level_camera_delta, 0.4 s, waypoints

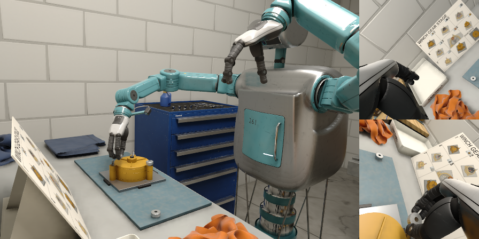R -202 302 915, 1 100 0, -22 0 -98, 19, tips 15 29 124, 22 64 126, 4 64 125. L 160 13 650, 0 100 0, 87 0 49, 96, tips 15 12 123, 21 -106 124, 4 -106 125. Base. Camera 1226, 1 18 98, 100 -4 0

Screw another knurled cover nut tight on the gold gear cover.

R475507513500500501485t500509498i499492498m500497499 L500500500 B500500500
